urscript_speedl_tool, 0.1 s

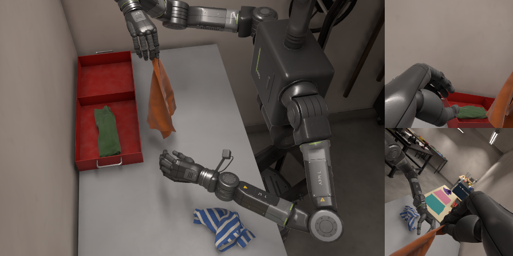R -117 759 885, 19 91 -36, 42 -41 -81, 0, tips 15 45 125, 22 51 126, 5 49 126, -13 47 122, -28 49 109. L -71 1025 696, -51 34 79, 82 47 33, 22, tips 15 -28 124, 21 -65 125, 4 -65 126, -13 -66 122, -28 -68 109. Base. Camera 1234, 0 79 62, 100 0 0

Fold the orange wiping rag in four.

speedl(in_tool([0.000, 0.000, 0.000, 0.00, 0.00, 0.00]), a=5) # right
rq_move(255) # right
set_thumb([0.000, 0.000, 0.000]) # right
set_index([0.000, 0.000, 0.000]) # right
set_middle([0.000, 0.000, 0.000]) # right
set_ring([0.000, 0.000, 0.000]) # right
set_little([0.000, 0.000, 0.000]) # right
speedl(in_tool([0.000, 0.000, 0.000, 0.00, 0.00, 0.00]), a=5) # left
rq_move(197) # left
set_thumb([0.000, 0.000, 0.000]) # left
set_index([0.000, 0.000, 0.000]) # left
set_middle([0.000, 0.000, 0.000]) # left
set_ring([0.000, 0.000, 0.000]) # left
set_little([0.000, 0.000, 0.000]) # left
set_base([0.000, 0.000, 0.00])
